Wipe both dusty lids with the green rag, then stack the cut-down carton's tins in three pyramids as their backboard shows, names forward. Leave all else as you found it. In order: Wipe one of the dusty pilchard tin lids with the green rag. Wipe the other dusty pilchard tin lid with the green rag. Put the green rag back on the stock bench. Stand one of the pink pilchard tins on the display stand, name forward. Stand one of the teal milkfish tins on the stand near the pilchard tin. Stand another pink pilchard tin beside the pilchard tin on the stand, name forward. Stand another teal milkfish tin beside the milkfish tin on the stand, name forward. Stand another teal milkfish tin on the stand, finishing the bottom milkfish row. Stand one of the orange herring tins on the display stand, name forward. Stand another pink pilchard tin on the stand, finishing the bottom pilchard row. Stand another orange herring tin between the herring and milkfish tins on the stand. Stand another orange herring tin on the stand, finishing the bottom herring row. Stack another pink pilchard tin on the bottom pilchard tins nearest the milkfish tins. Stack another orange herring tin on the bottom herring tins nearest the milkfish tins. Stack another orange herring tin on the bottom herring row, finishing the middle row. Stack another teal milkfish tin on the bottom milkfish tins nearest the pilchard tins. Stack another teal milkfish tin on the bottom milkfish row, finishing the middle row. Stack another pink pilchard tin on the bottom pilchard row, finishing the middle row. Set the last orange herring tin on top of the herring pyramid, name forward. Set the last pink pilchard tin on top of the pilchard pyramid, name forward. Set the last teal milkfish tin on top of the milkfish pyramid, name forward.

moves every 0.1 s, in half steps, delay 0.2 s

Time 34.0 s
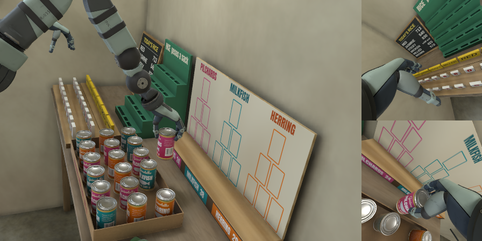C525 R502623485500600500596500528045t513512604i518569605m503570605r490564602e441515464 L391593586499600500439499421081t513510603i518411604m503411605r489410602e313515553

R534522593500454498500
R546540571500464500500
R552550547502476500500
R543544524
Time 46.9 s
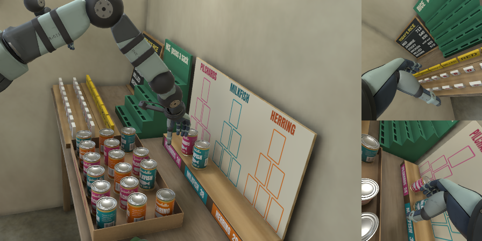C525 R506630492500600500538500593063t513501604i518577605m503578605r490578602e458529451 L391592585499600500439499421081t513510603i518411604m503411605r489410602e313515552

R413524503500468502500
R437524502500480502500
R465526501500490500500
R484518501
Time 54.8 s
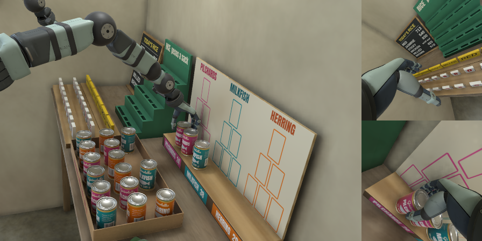C525 R517638531500600500592500539064t513500604i518577605m503578606r489577602e449548483 L391592586499600500439499421081t513510603i518411604m503411605r489410602e313515552

R486448492
R466438482
R439452477500504498500
R412478476500512500500
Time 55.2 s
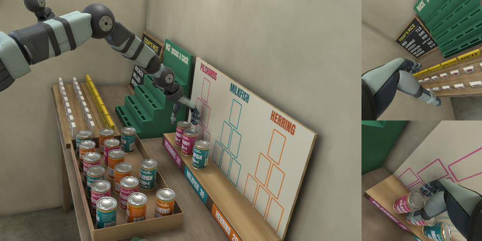C525 R515631530500600500592500540064t513501604i517577605m503578606r489578602e448542482 L391593586499600500439499421081t513510603i518411604m503411605r489410602e313515552

R397506485500518500500
R394520498500522500500
R393528506500522500500
R394532510500524500500
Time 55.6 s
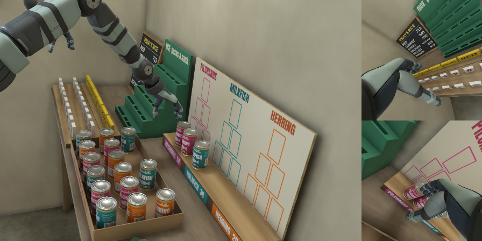C525 R497628526501600500595499531064t513501604i517577605m503578606r489578602e439529482 L391592585499600500439499421081t513510603i518411604m503411605r489410602e313515552

R400530509500522500500
R406528510500518500500
R426526506500514500500
R456528502
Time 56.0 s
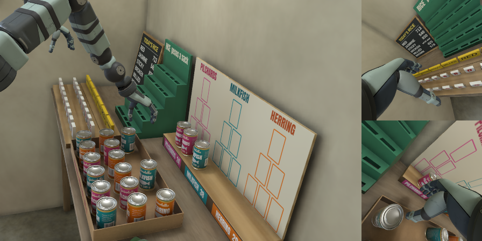C525 R477633529501600500599499517064t513501604i517577605m503578606r489578602e427529490 L391593586499600500439499421081t513510603i518411604m503411605r489410602e313515552

R480524500
R492514500
R498504498
hold
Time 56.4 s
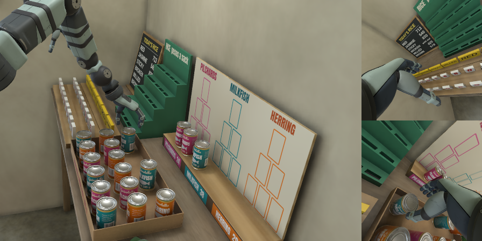C525 R466640530501600500599499511064t513501604i517577605m503578606r489578602e422532494 L391593586499600500439499421081t513510603i518411604m503411605r489410602e313515552

hold
hold
hold
R504500497
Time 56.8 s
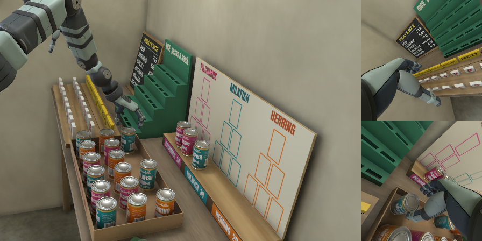C525 R466640530501600500599499511064t513501604i517577605m503578606r489578602e422533495 L391592586499600500439499421081t513510603i518411604m503411605r489410602e313515552

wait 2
R499498496
hold
R500500498t500503500i500499500m500499500r500497500
R498512500t500506500i500496500m500495500r500494500
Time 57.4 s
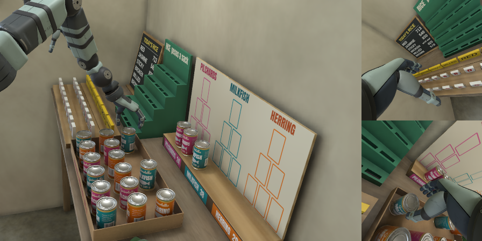C525 R466640530501600500599499511064t513501604i517577605m503578606r489578602e422533495 L391593586499600500439499421081t513510603i518411604m503411605r489410602e313515552

R498524500500502502500i500496500
R498532500t500506500i500496500m500495500r500494500
R500536498500500500500t500505500i500496500m500495500r500494500
R499534496t500505500i500496500m500495500
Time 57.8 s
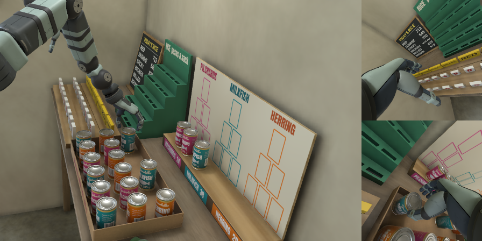C525 R466643530500600500599500510055t513506604i517574605m503573606r489572602e423535496 L391592586499600500439499421081t513510603i518411604m503411605r489410602e313515552

R500528498t499500500i500495500m500495500r500495500
R500516498i500495500m501500500r500495500e513518502
Rt500505500i500499500m501499499r500498500
Rt501515499i500495500m500496499
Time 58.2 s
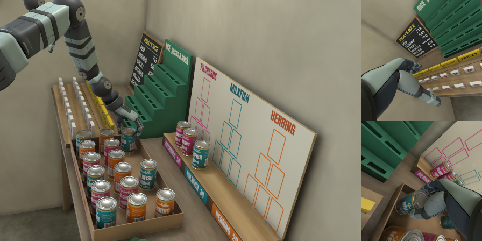C525 R466650530500600500599500510049t513508604i517569605m503569606r489566602e424541498 L391592586499600500439499421081t513510603i518411604m503411605r489410602e313515552

Rt502524497i500490499m500493499
Rt502524496i500488499m500492499
R500500498t502524495i499487498m500490498r500499500
R502498498i499486498
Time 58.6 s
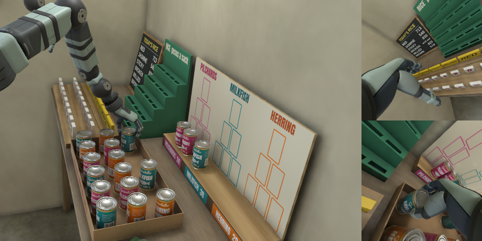C525 R466650530500600500599500510046t513511605i518569606m503570605r489564602e425541498 L390592586499600500439499421081t513510603i518411604m503411605r489410602e313515552

R502480498
R501454496
R506426491
R518414478
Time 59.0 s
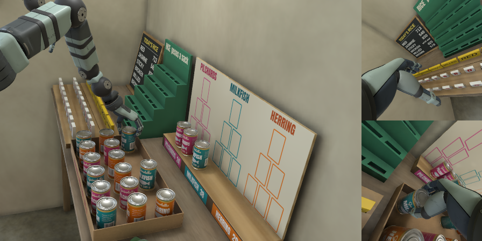C525 R466648530500600500599500510046t514511604i518569605m502570605r489564602e425540497 L391593586499600500439499421081t513510603i518411604m503411605r489410602e313515552

R542434453500498500500
R564468431500496500500
R578492420500494502500
R580500419500494502500
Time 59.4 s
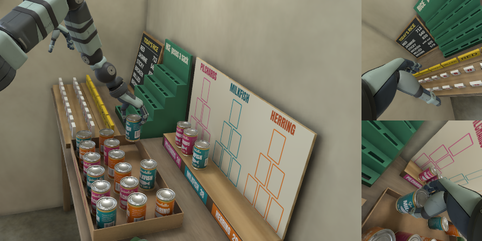C525 R472634524500600500599500511046t514511604i518569605m502570605r489564602e426528490 L390592586500600500439499421081t513510603i518411604m503411605r489410602e313515552

R580500417500494500500
R576498418
R576496418500496500500
R576498420502494500500t500523495m501490498
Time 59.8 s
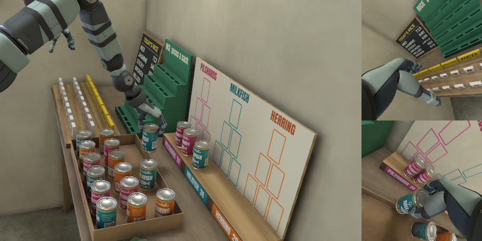C525 R489634507500600500599500516046t514511604i518569605m502570605r489564602e438525479 L391593586499600500439499421081t513510603i518411604m503411605r489410602e313515552

R578498420502494500500
R578498420500494500500
R579500424500494500500
R581500432500494498500
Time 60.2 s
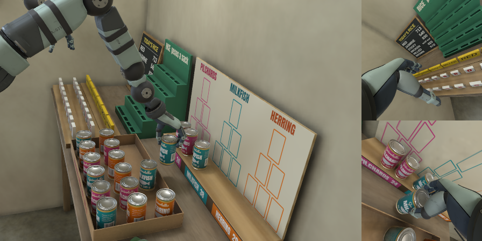C525 R506634490500600501598500519046t513511604i518569605m503570605r489564602e449525466 L391592586499600500439499421081t513510603i518411604m503411605r489410602e313515552

R583504457
R581504486
R564504506500500500500
R541502514
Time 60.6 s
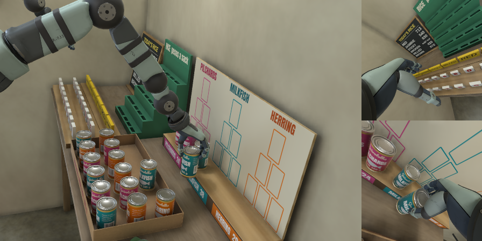C525 R524635479500600500597500522046t513511604i518569605m503570605r489564602e457530456 L391592585499600500439499421081t513510603i518411604m503411605r489410602e313515552

R520500510
R505498505
R498496500
hold
